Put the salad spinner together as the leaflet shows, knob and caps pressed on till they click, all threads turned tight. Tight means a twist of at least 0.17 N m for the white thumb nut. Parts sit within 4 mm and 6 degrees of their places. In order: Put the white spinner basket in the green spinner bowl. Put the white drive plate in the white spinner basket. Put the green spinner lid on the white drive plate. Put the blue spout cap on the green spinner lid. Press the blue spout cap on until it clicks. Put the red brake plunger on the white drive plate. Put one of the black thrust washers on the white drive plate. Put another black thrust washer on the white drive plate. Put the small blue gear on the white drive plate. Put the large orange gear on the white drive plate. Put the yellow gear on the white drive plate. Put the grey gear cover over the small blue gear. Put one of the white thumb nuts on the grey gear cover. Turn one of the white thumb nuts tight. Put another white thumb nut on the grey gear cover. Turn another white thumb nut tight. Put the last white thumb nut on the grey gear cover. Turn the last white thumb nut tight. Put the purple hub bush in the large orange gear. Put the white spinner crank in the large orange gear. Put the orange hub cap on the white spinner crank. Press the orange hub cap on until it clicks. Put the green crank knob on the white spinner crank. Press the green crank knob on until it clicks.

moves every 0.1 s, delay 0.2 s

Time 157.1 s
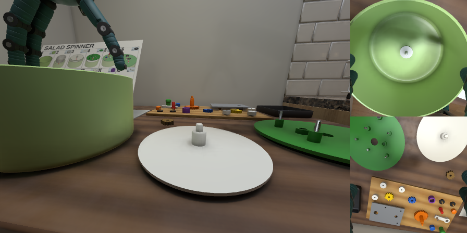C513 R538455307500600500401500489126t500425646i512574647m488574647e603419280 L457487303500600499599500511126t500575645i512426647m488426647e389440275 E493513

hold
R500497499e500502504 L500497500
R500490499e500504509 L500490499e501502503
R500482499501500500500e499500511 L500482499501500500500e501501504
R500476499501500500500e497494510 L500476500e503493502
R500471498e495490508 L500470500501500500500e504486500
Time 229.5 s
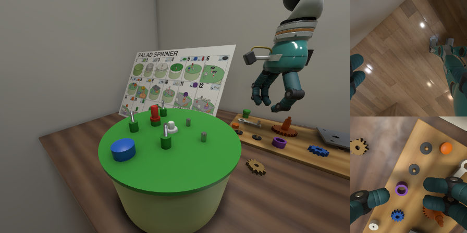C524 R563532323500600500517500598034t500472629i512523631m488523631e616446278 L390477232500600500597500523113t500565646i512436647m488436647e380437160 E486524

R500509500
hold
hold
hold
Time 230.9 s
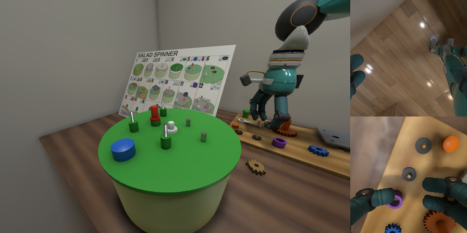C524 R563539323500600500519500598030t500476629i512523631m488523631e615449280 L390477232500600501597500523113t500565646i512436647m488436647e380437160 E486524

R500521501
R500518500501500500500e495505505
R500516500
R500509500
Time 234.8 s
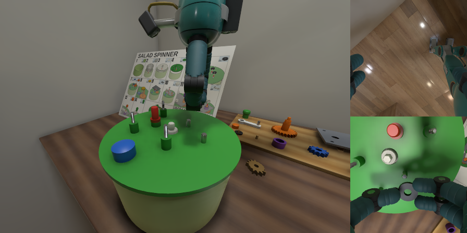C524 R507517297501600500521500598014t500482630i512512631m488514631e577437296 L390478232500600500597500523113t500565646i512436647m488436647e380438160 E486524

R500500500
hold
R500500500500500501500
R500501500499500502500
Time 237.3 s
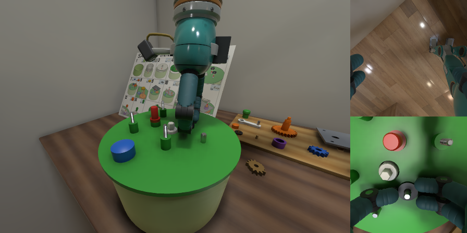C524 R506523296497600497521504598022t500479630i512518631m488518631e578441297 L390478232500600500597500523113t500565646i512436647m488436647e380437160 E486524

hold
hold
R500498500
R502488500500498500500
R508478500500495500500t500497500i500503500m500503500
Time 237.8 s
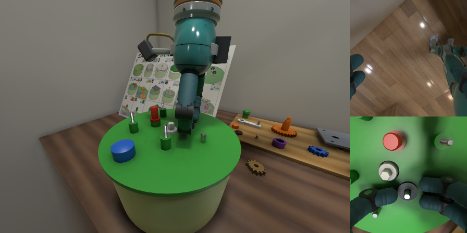C524 R506522296497600497520504598023t500479630i512519631m488519631e578441297 L390478232500600500597500523113t500565646i512436647m488436647e380437160 E486524

R525481499501488500500m500504500
R543491499501481500500m500503500e542495484
R551500499501475500500e548500480
R552506499501471500500e548506478
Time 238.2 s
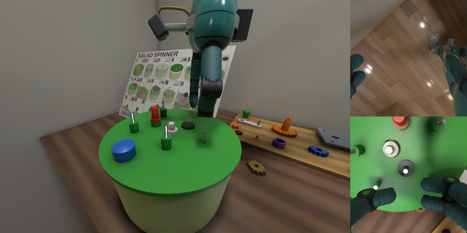C524 R517516296497600498503502600029t500477630i512522631m488522631e590438292 L390478232500600500597500523113t500565646i512436647m488436647e380437160 E486524

R551510500501468500500e547508475
R549512502501467500500
R547511508502466500500
R544512515502465500500
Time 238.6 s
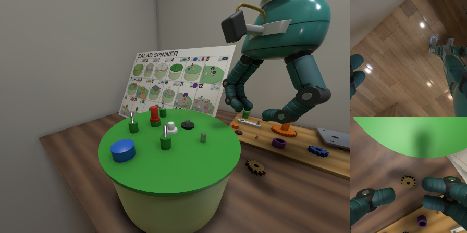C524 R542520296498600498452500588029t500476630i512522631m488523631e610441281 L390478232500600501597500523113t500565646i512436647m488436647e380437160 E486524

R535512527501465499500
R523512539501466499500
R509511547501467499500e490506513
R498510550502469500500e480506522
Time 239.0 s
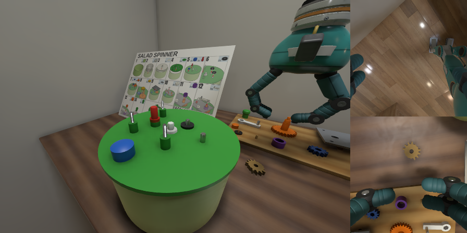C524 R555525307499600499418500557029t500476630i512522631m488523631e619445275 L390478232500600501597500523113t500565646i512436647m488436647e379437160 E486524

R493514549502472500500e476509525
R493520543501476499500
R495521529502484500500
R497522513501492500500
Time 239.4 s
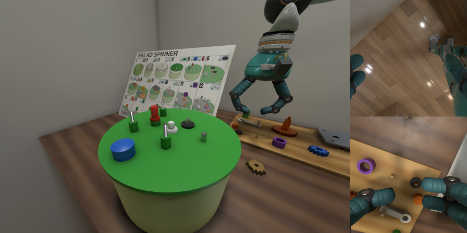C524 R554533329500600499401500516029t500476630i512522631m488523631e609449285 L390478232500600501597500523113t500565646i512436647m488436647e380437159 E486524

R499513503501496500500
R499504500
hold
hold
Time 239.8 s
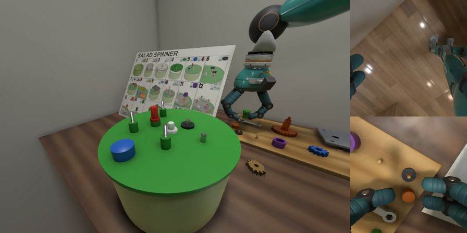C524 R553537331500600500401500510029t500476630i512522631m488523631e607453287 L390478232500600501597500523113t500565646i512436647m488436647e380437160 E486524

R500510500
R500520500500501500500
R500523500
R500520501
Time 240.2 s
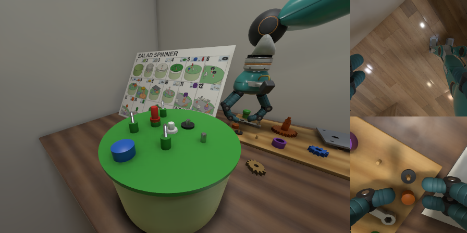C524 R553543331500600500401500511029t500476630i512522631m488523631e607455288 L390478232500600500597500523113t500565646i512436647m488436647e380437160 E486524

R500518500
R500516500
R500510500
hold
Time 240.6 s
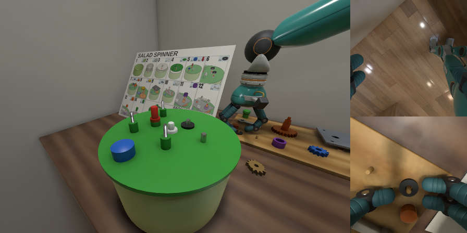C524 R553550331500600500401500511029t500476630i512522631m488523631e605459290 L390478232500600501597500523113t500565646i512436647m488436647e380437160 E486524

Ri500501500
Rt500505500i500496500m500496500
Rt500506500i500495500m500495500
Rt500505500m500495500
Ri500495500m500495500
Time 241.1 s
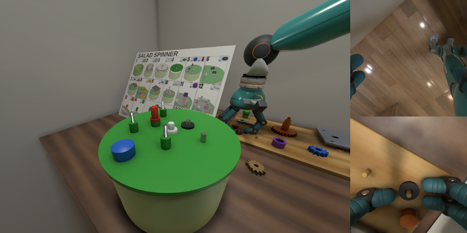C524 R553550332500600500401500511023t500480629i512520631m488520631e605459290 L390478232500600500597500523113t500565646i512436647m488436647e380437160 E486524

Rt500502500i500495500m500495500
Ri500495500m500495500
Rt500503500i500495500m500495500
Rt500499500i500499500m500499500
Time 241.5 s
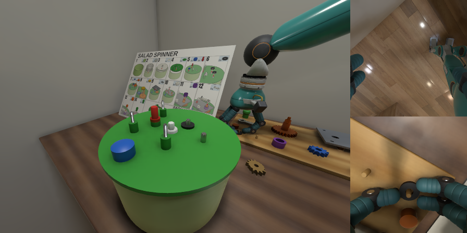C524 R553550332500600500401500511015t500482629i512515630m488515630e605459290 L390478232500600500597500523113t500565646i512436647m488436647e380437160 E486524

Rt500501499i500499499m500499499
Rt500502498
Rt500504499i500497499m500497499
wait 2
R501489499t500503499
R501477498499499499500e503485496
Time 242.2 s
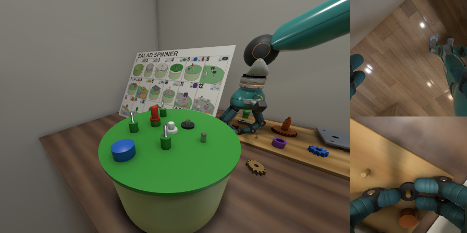C524 R553550332500600501401500511015t500483629i512514631m488514631e605459290 L390478232500600501597500523113t500565646i512436647m488436647e380437160 E486524

R500467490500496500500
R501465479500492500500
R503469466500488500500
R502476456500485500500
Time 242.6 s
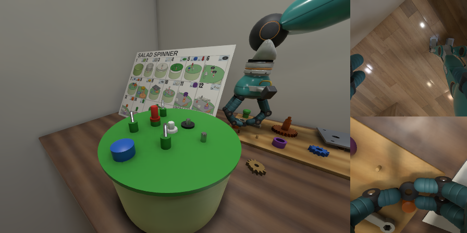C524 R554536325500600501400500502014t500483629i512514631m488514631e609452286 L390477232500600501597500523113t500565646i512436647m488436647e380437160 E486524

R495479454499483500500
R486480456499482499500e504487492
R474479462499481499500
R466479468499480500500
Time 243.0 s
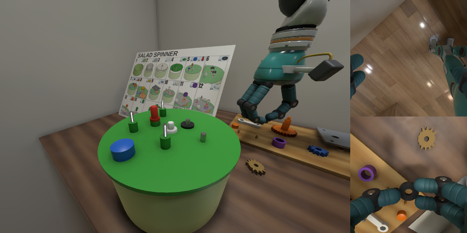C524 R551527307500600501402500480014t500483629i512514631m488514631e615446279 L390477232500600501597500523113t500565646i512436647m488436647e379437160 E486524

R461480473499480500500
R459480476499481500500
R457480479499482500500e464488520
R456482480500483500500e459487519
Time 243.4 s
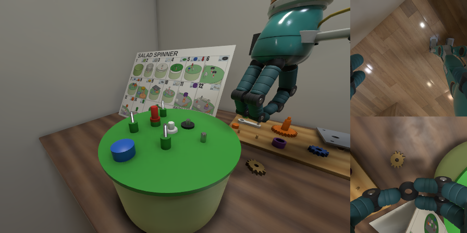C524 R532517294500600500414500449014t500483629i512514631m488514631e605442285 L390478232500600500597500523113t500565646i512436647m488436647e379437160 E486524

R454487480500485500500e456490519
R457493481499487500500e456495517
R471505487499491501500e469501512
R485514494500495501500e483506508
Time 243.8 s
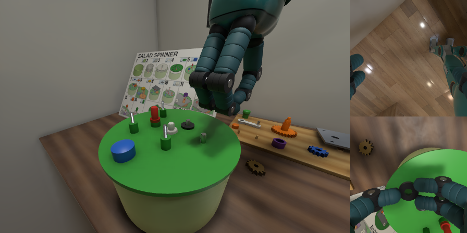C524 R513513286501600500428501431014t500483629i512514631m488514631e586438294 L390478232500600500597500523113t500565646i512436647m488436647e380437160 E486524

R495512498
hold
hold
hold
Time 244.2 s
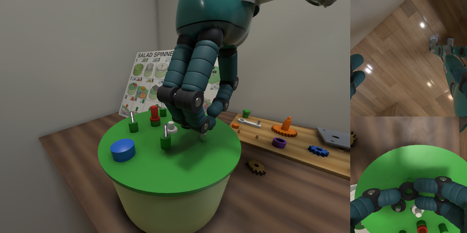C524 R510516285500600500429500429014t500483629i512514631m488514631e581440296 L390477232500600501597500523113t500565646i512436647m488436647e380437160 E486524

R500506499
R499512499500500499500
R499510499
R499505500
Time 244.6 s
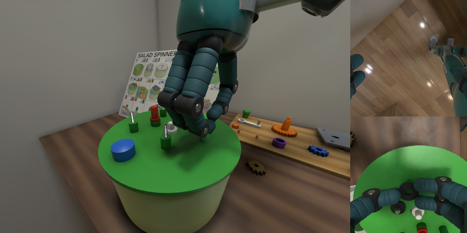C524 R510519285501600500429501429014t500483629i512514631m488514631e580441297 L390478232500600500597500523113t500565646i512436647m488436647e380437160 E486524

R500504500
R500504500
R500505500
R500505500
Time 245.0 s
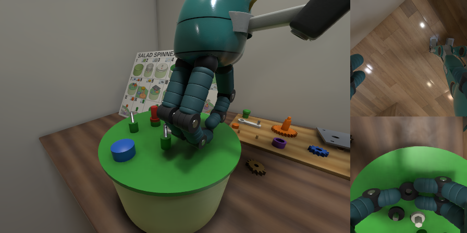C524 R510521285501600500429501429014t500483629i512514631m488514631e580442297 L390478232500600500597500523113t500565646i512436647m488436647e380437160 E486524

R500505500
R500505500
hold
hold
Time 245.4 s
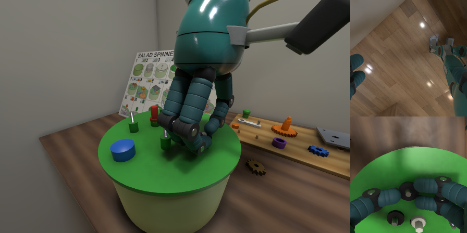C524 R510523285501600500429501429014t500483629i512514631m488514631e579444298 L390478232500600500597500523113t500565646i512436647m488436647e380437160 E486524

hold
Rt500501499i500498499m500498499
Rt500500501i500499500m500499500
Rt500498500i500502500m500502500
Rt500497500i500504500m500504500
Rt500496500i500506500m500506500
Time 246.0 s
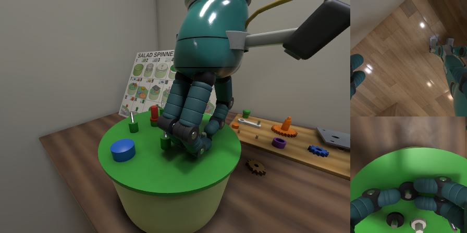C524 R510523285501600500429501429015t500482630i512514631m488514631e579444298 L390478232500600500597500523113t500565646i512436647m488436647e380437160 E486524

Rt500498500
hold
Rm500501500
R500494500
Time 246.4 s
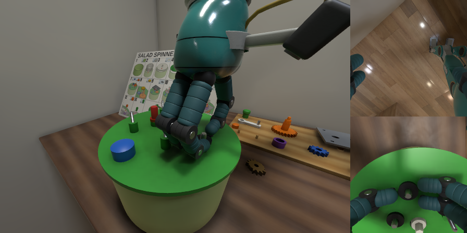C524 R510523285501600500429501429023t500479629i512519631m488519631e579444298 L390478232500600500597500523113t500565646i512436647m488436647e380437160 E486524

R500482500
R504473501500502500500t500495500i500506500m500506500
R511469503500504500500
R524477507500508500500
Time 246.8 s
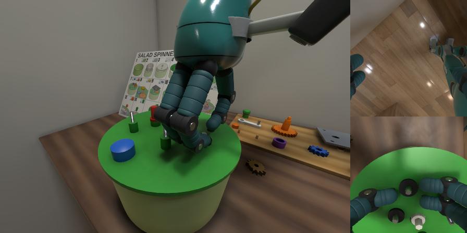C524 R510518285501600500429501429024t500479629i512520631m488520631e581440296 L390478232500600500597500523113t500565646i512436647m488436647e380437160 E486524

R539491512500513500500t500498500e543494481
R549503514500517500500e550500476
R551509515500520500500
R550512515500522500500
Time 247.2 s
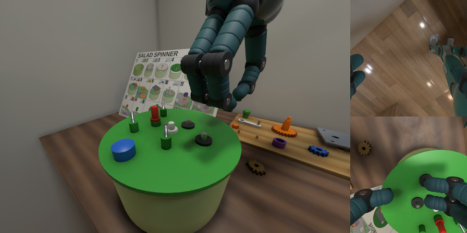C524 R524511289501600500419501441034t500474629i512525631m488525631e599437288 L390478232500600500597500523113t500565646i512436647m488436647e380437160 E486524

R549513515500523500500
R549513515500524499500
R549513515500525499500
R549513515500525500500
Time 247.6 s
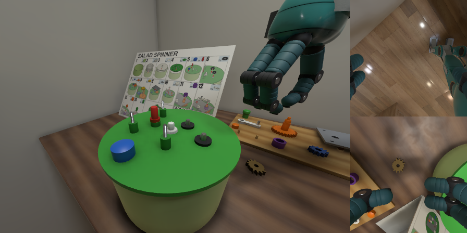C524 R546516295500600500404500472035t500473629i512525631m488526631e618442274 L390478232500600501597500523113t500565646i512436647m488436647e380437160 E486524

R550513515501525500500
R550514515501523500500
R549515515500522500500
R547519514500520500500
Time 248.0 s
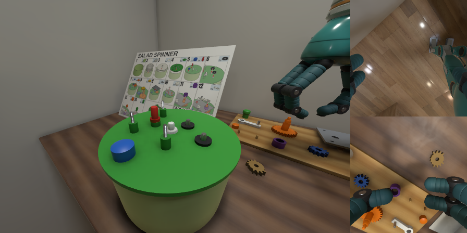C524 R568522301500600500400500510035t500473629i512525631m488526631e629445260 L390478232500600501597500523113t500565646i512436647m488436647e380437160 E486524

R544523513500517500500
R535525510500513499500
R520525506500508499500
R507518503500504500500
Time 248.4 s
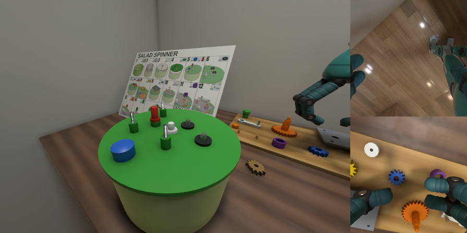C524 R589531306500600500407500538035t500473629i512525631m488526631e633446253 L390478232500600501597500523113t500565646i512436647m488436647e380437160 E486524

R502508501
hold
hold
R499508498
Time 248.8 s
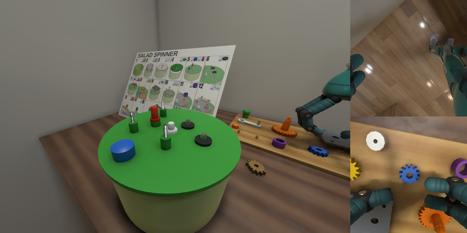C524 R592537308500600500410500543035t500473629i512525631m488526631e633447254 L390478232500600500597500523113t500565646i512436647m488436647e380437160 E486524

R498517498501499499500
R498520499
R499519499e496502508 Le500500501
R500517499
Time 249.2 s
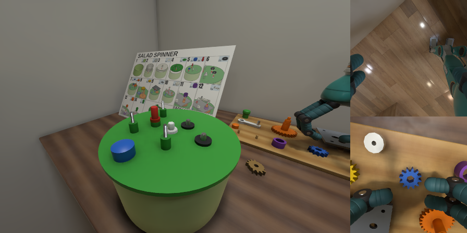C524 R591543307501600500409500542035t500473629i512525631m488526631e632449256 L390478232500600500597500523113t500565646i512436647m488436647e380437160 E486524

R500514500
R501508500
hold
R500500500
